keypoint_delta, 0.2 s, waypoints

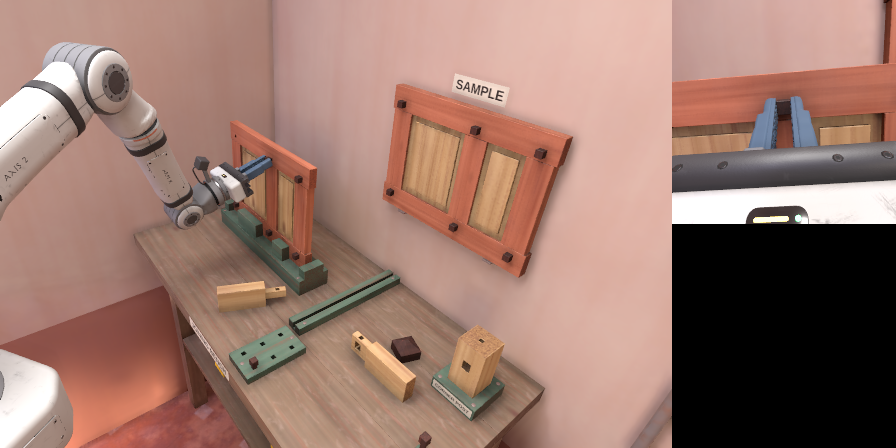R -153 435 983, 74 -30 60, 63 0 -78, 13. Base. Camera 1503, 3 52 85, 100 -5 0

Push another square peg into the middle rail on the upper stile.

R508500505510500489493500509 B500500500
